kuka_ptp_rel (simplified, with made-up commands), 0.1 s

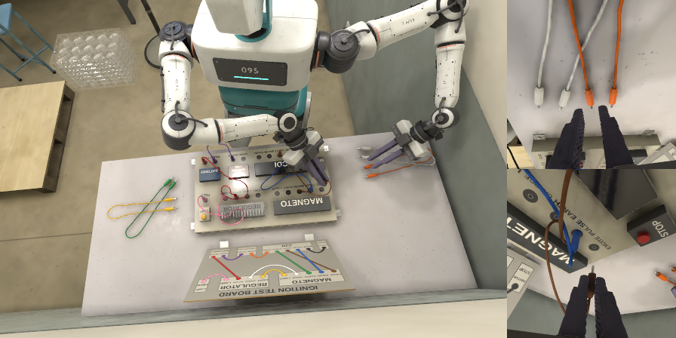R joints 91 -12 -106 104 -138 58 80, 337 254 107, 39 56 -73, -82 57 0, 10. L joints 77 123 -110 113 -50 55 82, 221 434 46, 29 -54 -79, 89 46 0, 21. Torso joints 336. Base. Camera 666 150 1017, -34 -14 -93, -16 98 -9

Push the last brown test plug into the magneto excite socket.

R: PTP_REL {A1 -0.15, A2 0.00, A3 -0.14, A4 0.02, A5 -0.22, A6 0.00, A7 0.12}
R: GRIP(0.4)
L: PTP_REL {A1 0.01, A2 -0.02, A3 -0.06, A4 -0.01, A5 0.00, A6 -0.05, A7 -0.03}
